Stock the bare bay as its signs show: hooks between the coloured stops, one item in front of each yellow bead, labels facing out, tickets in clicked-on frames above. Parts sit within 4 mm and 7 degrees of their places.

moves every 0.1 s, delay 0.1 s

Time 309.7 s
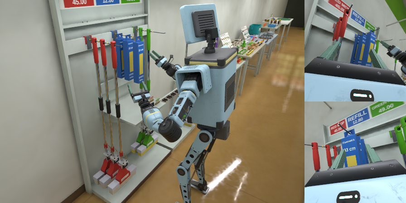C528 R498614673425440529536500593060e588673711 L473646594463440571589500546091e525666485

B499460500
B499459501
B499460501
B498459500
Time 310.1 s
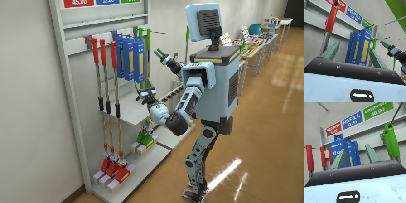C528 R508614687425440529536500593060e598673725 L483646608463440571589500546091e535666500

B498459500
B498459500
B499459500
B499460500
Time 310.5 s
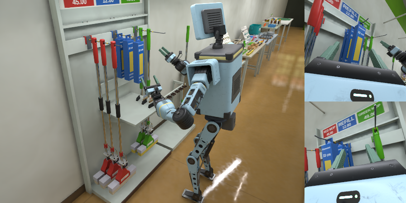C528 R519614702425440529536500593060e608673740 L494646623463440571589500547091e545666515

B499460501
B499460501
B498460500
B498460500
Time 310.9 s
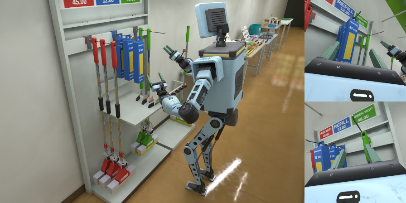C528 R528614716425440529536500593060e618673755 L503646637462440571588500547091e555666529

B499460500
B499461500
B499462500
B498462500
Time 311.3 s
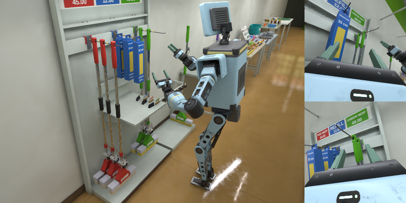C528 R537614729425440529536500593060e628673769 L512646650463440571588500547091e565666544

B498463500
B499464501
B499464501
B499464500
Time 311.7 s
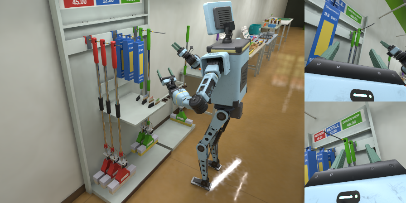C528 R548614744425440529536500593060e637673783 L523646665463440571588500547091e575666557

B499465500
B499466500
B499468500
B499469500
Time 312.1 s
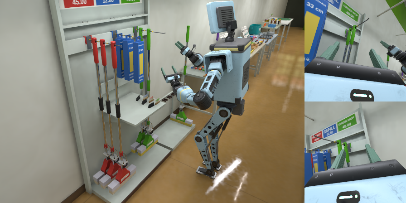C528 R556614757425440529536500593060e646673795 L531646678462440571588500547091e583666570

B499470500
B499471500
B499472500
B499473500
